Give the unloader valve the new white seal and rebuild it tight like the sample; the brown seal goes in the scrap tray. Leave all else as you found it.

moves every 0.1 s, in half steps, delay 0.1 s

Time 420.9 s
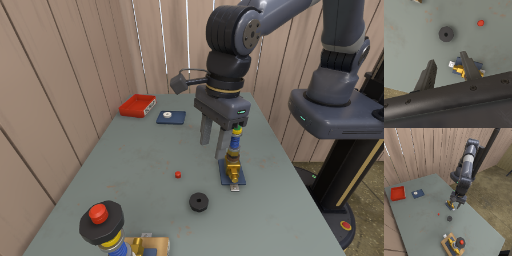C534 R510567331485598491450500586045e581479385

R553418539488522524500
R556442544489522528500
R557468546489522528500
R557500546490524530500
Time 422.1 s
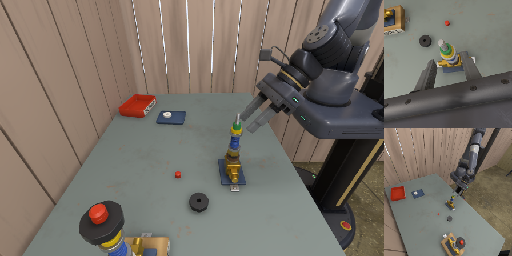C534 R532568352436577492488500599045e607460398

hold
hold
R492504500
R479512500500502500500
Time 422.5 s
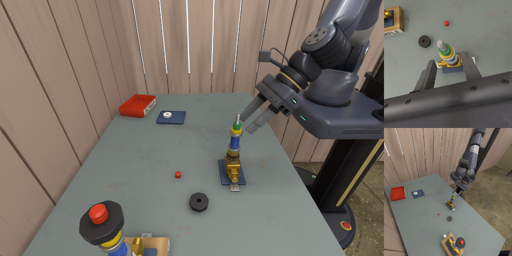C534 R532569352436577493489500599045e607460398

R470516498500504500500
R471516500500504500500
R482510501
hold
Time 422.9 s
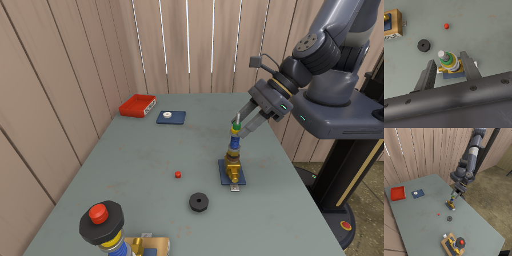C534 R526572352436577494491500600045e602463395

hold
R501498502500500500460
R500498500500500500460
R501498502500500500460
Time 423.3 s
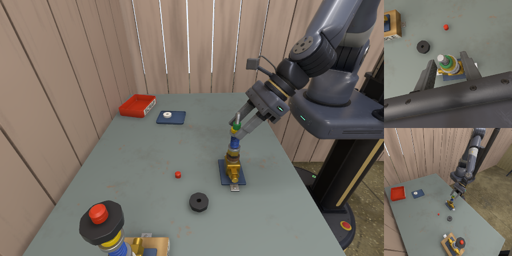C534 R525573352436577495491500600045e601463394

R501498502500500500490
R501498502498500501490
R501478502498500501490
R501448504
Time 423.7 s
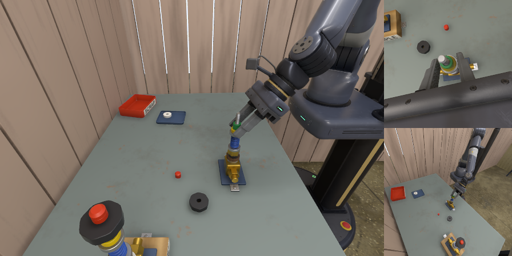C534 R525573351436577494491500600032e601463394

R501422502
R502408499
R499426482500498500500
R492464459500494500500
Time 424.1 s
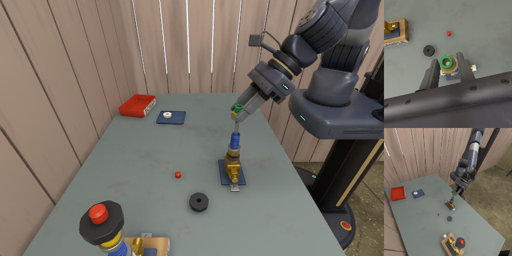C534 R525558351436577494491500600032e609459401

R486510435501490502500
R485544419501488502500
R487568418500488500500
R487582425500490500500
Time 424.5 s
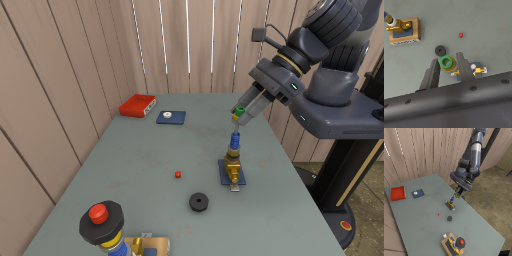C534 R523558338436576491485499599032e605462394

R488588437498490501500
R490594443498492501500
R491598448498494501500
R493602454500494500500
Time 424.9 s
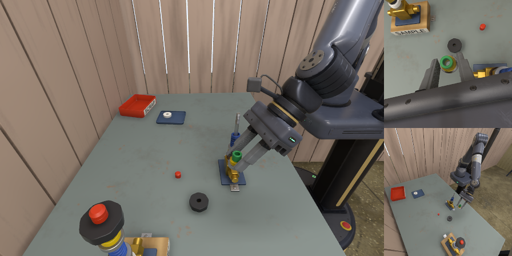C534 R520577323437577486478500598032e595474379

R496602464500494500500
R496604472
R498584484498498501500
R501556496
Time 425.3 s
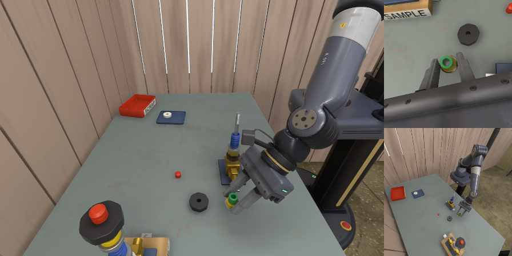C534 R519600314438577485475499597032e587489366

R502532501
R501520504
R501510502
hold
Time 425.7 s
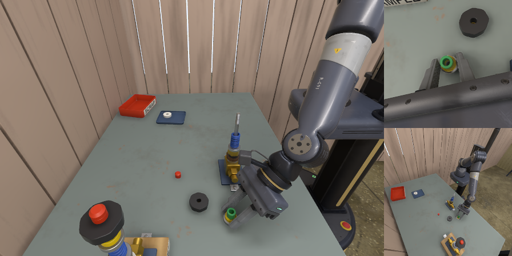C534 R518609313438576484474500597032e585496363

hold
R501500502500500500510
R501498502500500500513
hold
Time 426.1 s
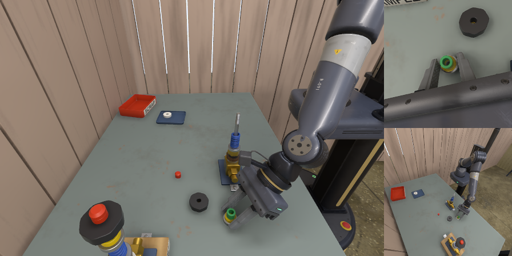C534 R518609313437576484474500597039e585496363

hold
hold
R503496503
R512484505
R523468508500498500500
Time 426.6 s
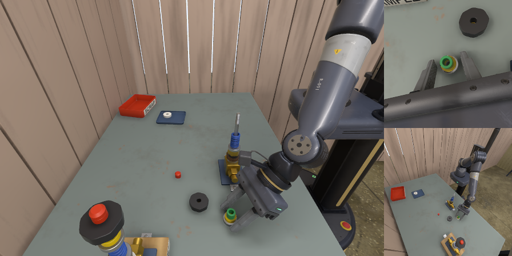C534 R518609314437576484474500597045e585496363

R539444520500496500500
R554424535
R556418550
R550422565500502500490
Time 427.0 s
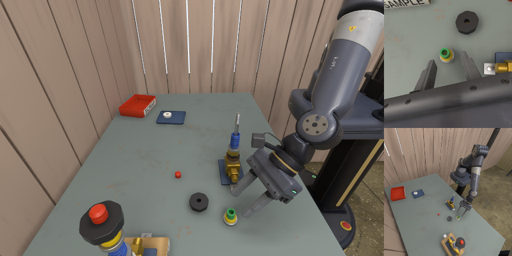C534 R526598317438576482473500596045e591484368

R539430578500506500500
R532436591502510499500
R522444600501512498500
R508456602499516498500
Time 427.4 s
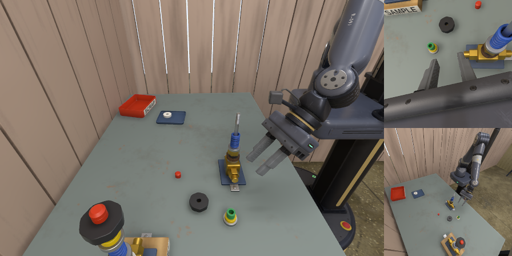C534 R535582333437576485476500597035e601469382

R484478584500518500500
R465502560500516500500
R461516530502510499500
R465518510502506499500
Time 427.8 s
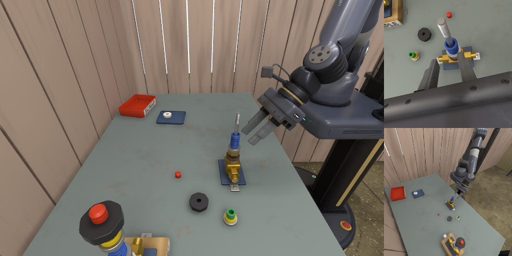C534 R533577351436577491487500599035e603463392

R471516500501504502500
R475514501501504502500
R486508502
R496502501
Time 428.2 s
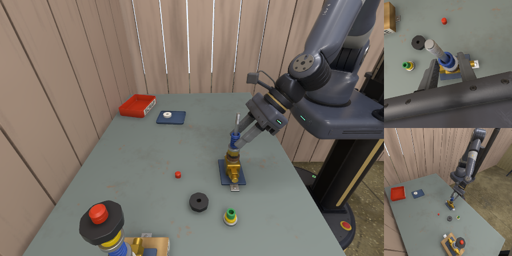C534 R526581352436576495491499600035e597467390

hold
hold
R501498502498500501464
hold
hold
